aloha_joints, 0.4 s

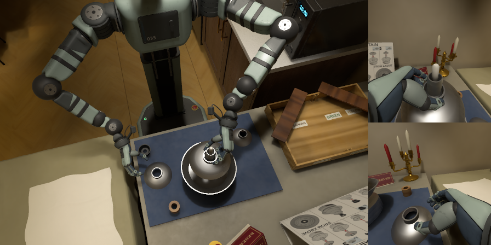R joints 75 50 40 103 -37 35 -31, 510 -186 85, 39 68 -62, 87 -50 0, 52, tips 13 7 104, 17 71 105, 3 72 105, -11 72 102. L joints 94 44 64 104 10 26 -13, 591 73 245, 20 -74 -64, -96 -27 0, 30, tips 12 -10 105, 13 -68 105, 5 -38 53, -8 -36 47. Torso joints 820. Base. Camera 900 -66 1113, -47 8 -88, 23 97 -4
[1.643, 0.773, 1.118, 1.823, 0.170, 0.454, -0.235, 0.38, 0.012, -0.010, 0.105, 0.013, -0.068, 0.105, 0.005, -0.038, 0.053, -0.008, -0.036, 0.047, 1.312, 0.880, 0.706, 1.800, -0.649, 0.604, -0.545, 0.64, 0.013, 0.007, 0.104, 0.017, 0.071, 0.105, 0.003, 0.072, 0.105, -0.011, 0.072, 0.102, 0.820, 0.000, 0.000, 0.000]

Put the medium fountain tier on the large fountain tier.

[1.589, 0.756, 1.087, 1.789, 0.087, 0.458, -0.282, 0.18, 0.014, -0.025, 0.103, 0.014, -0.052, 0.103, 0.005, -0.038, 0.053, -0.008, -0.036, 0.047, 1.312, 0.880, 0.706, 1.801, -0.648, 0.603, -0.544, 0.65, 0.013, 0.007, 0.104, 0.017, 0.071, 0.105, 0.004, 0.072, 0.105, -0.010, 0.072, 0.102, 0.820, 0.000, 0.000, 0.000]
